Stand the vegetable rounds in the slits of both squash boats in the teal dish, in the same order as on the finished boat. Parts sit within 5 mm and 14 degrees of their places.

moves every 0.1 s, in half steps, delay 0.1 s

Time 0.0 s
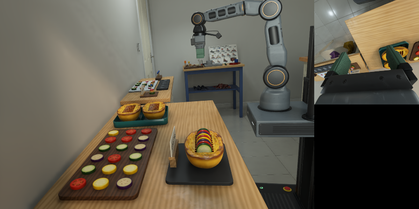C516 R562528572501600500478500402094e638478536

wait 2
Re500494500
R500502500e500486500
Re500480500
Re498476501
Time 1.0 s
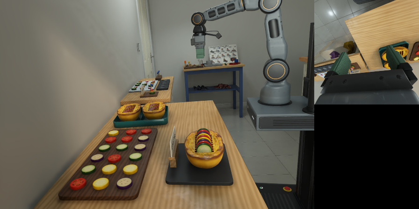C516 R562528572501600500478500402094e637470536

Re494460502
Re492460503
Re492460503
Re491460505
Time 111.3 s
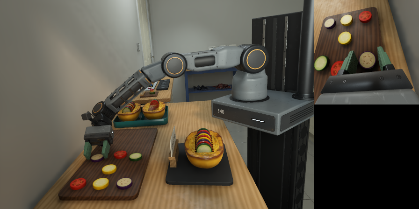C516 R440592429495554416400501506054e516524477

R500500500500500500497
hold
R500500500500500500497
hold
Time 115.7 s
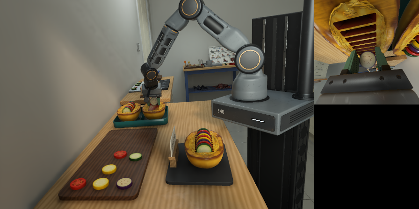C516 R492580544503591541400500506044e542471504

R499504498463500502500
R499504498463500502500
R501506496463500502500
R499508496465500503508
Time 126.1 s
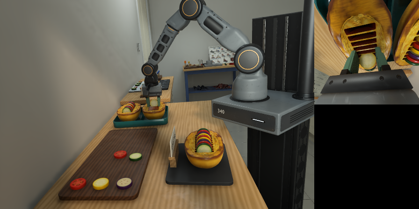C516 R492581540501600509400500507044e544471509

hold
hold
R500506500500500500500
hold
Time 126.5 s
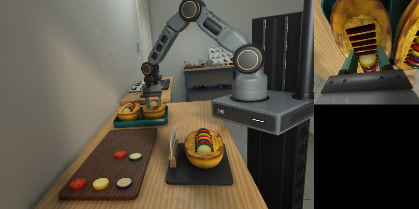C516 R492582539500600500400500506052e544472511

hold
hold
hold
R500486500500500500506
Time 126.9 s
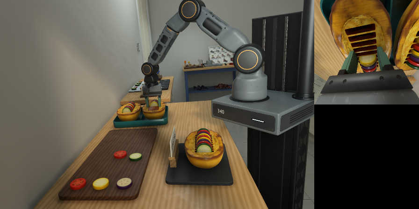C516 R492583539500600500400500506052e544472511

R498470494498500501500
R491462467492500501500
R481464432483498499500
R471472400475496500500
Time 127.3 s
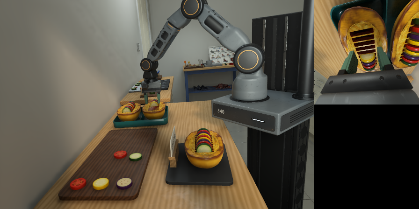C516 R490576534500600495400500506057e546470509

R467482382471498501500
R463490373469498502500
R462494369469498502500
R461496372468496500500
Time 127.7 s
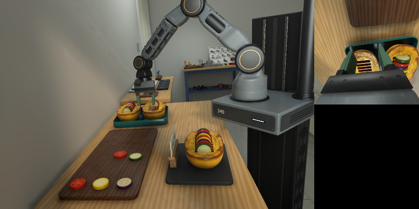C516 R483573509499597474400500504058e544468502

R464498375466496501500
R463502373466498501500
R463504373468498500500
R462508374468498500500
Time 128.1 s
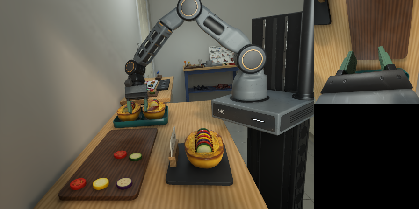C516 R475572481500588452400501501058e538472495

R462512376469498502500
R462516376469498502500
R465520379468498500500
R466528387466498501500
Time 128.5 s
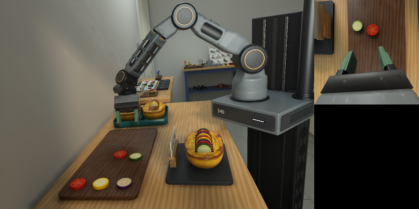C516 R467575454501575434400500499058e531480486

R471532400468498500500
R477536425472498499500
R485538448477498499500
R490534472485500501500
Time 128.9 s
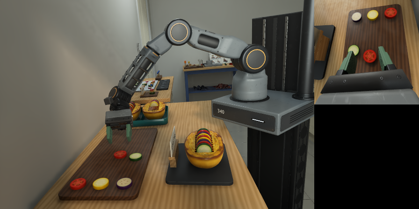C516 R461582434503559419400501497058e523494479

R496526489492500501500
R499514498
hold
hold
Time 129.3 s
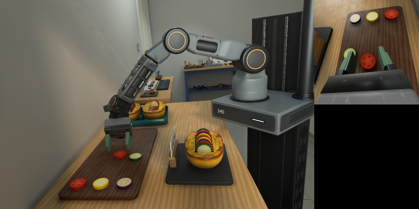C516 R460586432503554416400500497058e520502478

hold
R500500500
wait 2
R502514499
R504526499500500500497
R504526499
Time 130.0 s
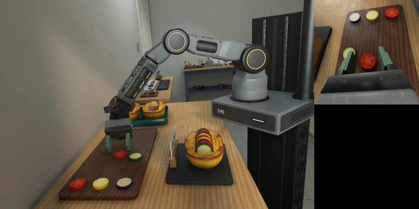C516 R460588432503554416400500497058e520502478

R500518500
R500510500
hold
R502502499502500499497
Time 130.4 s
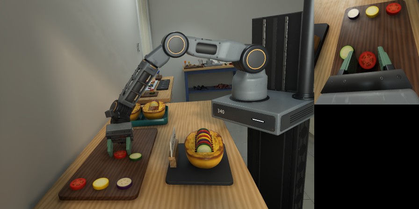C516 R460592432503554416400500497055e519505478

hold
R500502500500500500497
hold
R500502500499500498497
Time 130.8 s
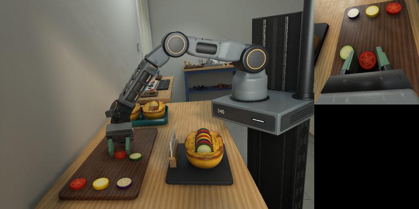C516 R460592432502554416400499497049e519505478

hold
R502502499502500499497
hold
R502502499
